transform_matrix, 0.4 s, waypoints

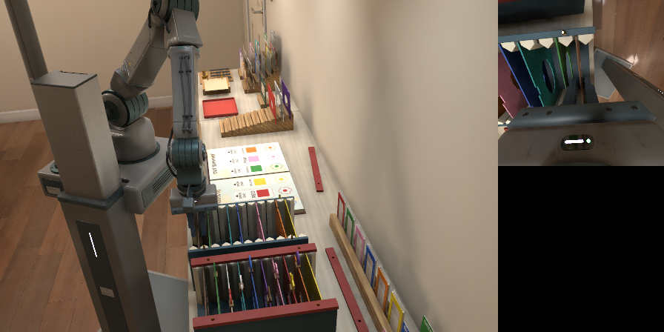R -193 -340 118, 0 0 -100, -45 89 0, 14. Base. Camera -981 -807 847, 79 32 -52, 34 -94 -5
matrix: -0.893 -0.451 -0.001 -0.193 -0.451 0.893 0.001 -0.340 0.001 0.001 -1.000 0.118; gripper: 0.014
base: 0.000 0.000 0.000

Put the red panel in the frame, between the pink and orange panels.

matrix: -0.892 -0.452 -0.003 -0.175 -0.452 0.892 0.001 -0.341 0.002 0.002 -1.000 0.171
